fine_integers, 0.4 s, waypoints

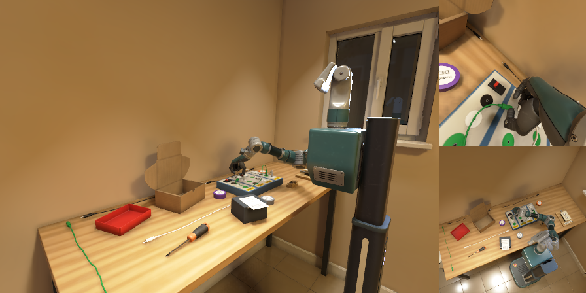R 574 -44 80, 0 -2 -100, 100 8 0, 13, tips 18 28 107, 17 66 108, 7 44 74, -10 40 66, -21 39 60. Base. Camera -202 918 453, 68 -71 -16, -72 -70 2
57387,-4412,8027,21221,22991,-207,1252,1751,2758,10663,1733,6647,10777,655,4371,7385,-994,3995,6590,-2108,3867,5992,0,0,0

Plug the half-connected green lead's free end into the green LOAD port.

57331,-4462,5222,21644,22628,-202,1273,1743,2739,10665,1782,6702,10801,652,4370,7393,-1000,3993,6597,-2081,3871,6000,-9,-7,-2
